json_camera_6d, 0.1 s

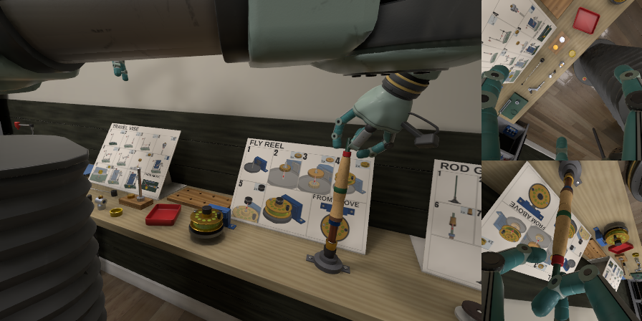R 234 -19 470, -22 67 71, -97 -22 -10, 37, tips 0 -30 138, -18 -10 95, -24 14 146. L -419 -273 670, -5 97 24, 76 20 -62, 142, tips 0 82 147, 71 -41 147, -71 -41 147. Base. Camera 378, 5 -97 -24
{"right": {"position": [0.234, -0.019, 0.470], "rotation": [-0.087, 0.714, -0.695, -0.971, -0.217, -0.101], "gripper": 0.037, "thumb": [0.000, -0.030, 0.138], "index": [-0.018, -0.010, 0.095], "middle": [-0.024, 0.014, 0.146]}, "left": {"position": [-0.419, -0.273, 0.670], "rotation": [0.646, -0.149, 0.749, 0.761, 0.196, -0.618], "gripper": 0.142, "thumb": [0.000, 0.082, 0.147], "index": [0.071, -0.041, 0.147], "middle": [-0.071, -0.041, 0.147]}, "base": [0.000, 0.000, 0.000]}

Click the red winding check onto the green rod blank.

{"right": {"position": [0.231, -0.019, 0.467], "rotation": [-0.088, 0.714, -0.695, -0.971, -0.218, -0.101], "gripper": 0.045, "thumb": [0.000, -0.047, 0.146], "index": [0.009, 0.006, 0.135], "middle": [-0.048, 0.028, 0.146]}, "left": {"position": [-0.419, -0.273, 0.670], "rotation": [0.646, -0.149, 0.749, 0.762, 0.194, -0.618], "gripper": 0.142, "thumb": [0.000, 0.082, 0.147], "index": [0.071, -0.041, 0.147], "middle": [-0.071, -0.041, 0.147]}, "base": [0.000, 0.000, 0.000]}
